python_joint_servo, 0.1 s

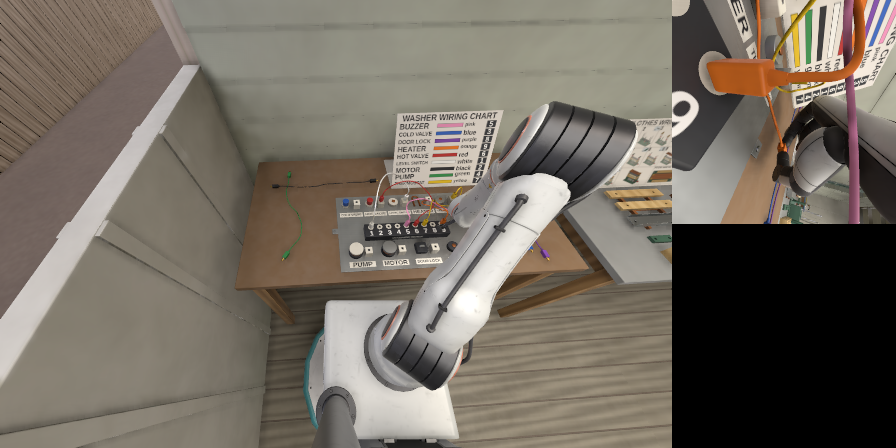R joints 34 31 123 38 -41 -66, 530 -437 29, -9 -76 -64, 99 -11 0, 0, tips 24 50 155, 27 80 157, 9 62 96, -14 57 85, -30 58 77. Torso joints 537. Base. Head 0 56. Camera 12 155 751, 55 0 -83, 0 -100 0
arm.servo_j([0.590, 0.548, 2.147, 0.667, -0.716, -1.154])
arm.gripper.move(0.000)
arm.move_thumb(0.024, 0.050, 0.155)
arm.move_index(0.027, 0.080, 0.157)
arm.move_middle(0.009, 0.062, 0.096)
arm.move_ring(-0.014, 0.057, 0.085)
arm.move_little(-0.030, 0.058, 0.077)
torso.move(0.537)
base.move(0.000, 0.000, 0.000)
head.move(0.000, 0.984)

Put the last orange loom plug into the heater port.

arm.servo_j([0.589, 0.546, 2.148, 0.670, -0.716, -1.157])
arm.move_thumb(0.026, 0.062, 0.149)
arm.move_index(0.028, 0.069, 0.150)
arm.move_middle(0.009, 0.062, 0.092)
arm.move_ring(-0.014, 0.058, 0.081)
arm.move_little(-0.030, 0.058, 0.074)
